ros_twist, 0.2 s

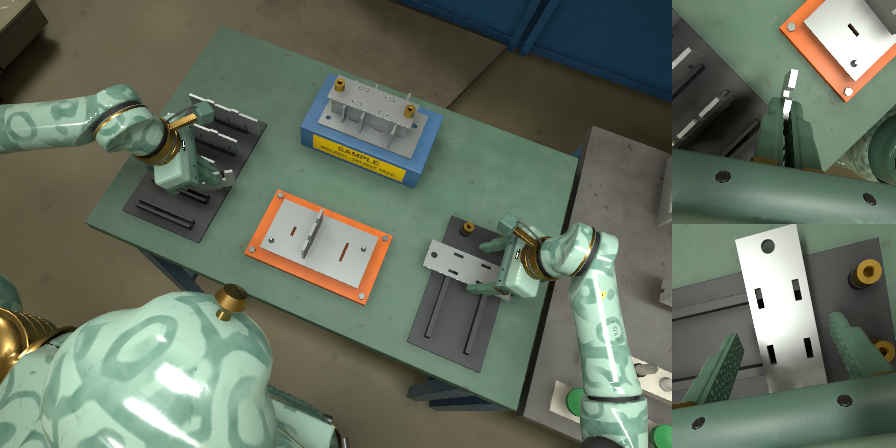R 523 -296 55, 0 42 -91, 100 -1 0, 76. L 459 206 137, 23 -34 -91, -83 -56 -1, 4. Base. Camera 176 -101 859, 37 10 -92, 38 -92 5

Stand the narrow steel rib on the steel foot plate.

right_twist: {linear: {x: 0.000, y: 0.000, z: 0.000}, angular: {x: 0.00, y: 0.00, z: 0.00}}
right_gripper: {position: 0.076}
left_twist: {linear: {x: 0.002, y: -0.107, z: 0.005}, angular: {x: -0.03, y: 0.01, z: 0.70}}
left_gripper: {position: 0.000}
cmd_vel: {linear: {x: 0.000, y: 0.000}, angular: {z: 0.00}}
